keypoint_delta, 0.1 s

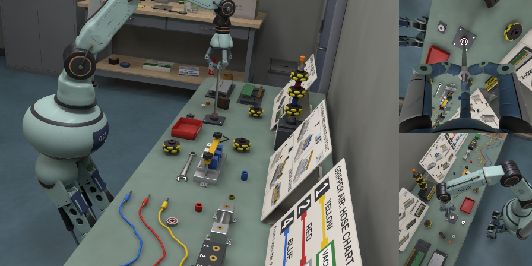R 127 512 1781, 3 100 -2, 97 -3 -25, 16, tips 0 -17 132, 14 7 132, -13 8 132. Base. Camera 755, 3 42 91, 100 -8 0

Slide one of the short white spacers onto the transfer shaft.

R486509502544500489515496497t500512493i485492488m516490486 B500500500
